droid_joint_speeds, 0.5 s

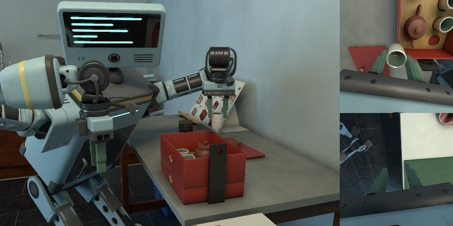R joints -3 114 58 119 115 -96 -13, 411 -336 191, 1 0 -100, 88 -48 1, 41. L joints 143 45 -81 109 111 -107 17, 454 208 216, 0 1 -100, -78 -62 0, 42. Torso joints 301. Base. Camera 955 -837 479, -55 81 -22, 83 56 1

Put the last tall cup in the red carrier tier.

[0.00, 0.00, 0.00, 0.00, 0.00, 0.00, 0.00, 0.63, 0.03, -0.35, 0.06, 0.14, 0.12, 0.12, 0.03, 0.64, -0.001, 0.000, 0.000, 0.000]
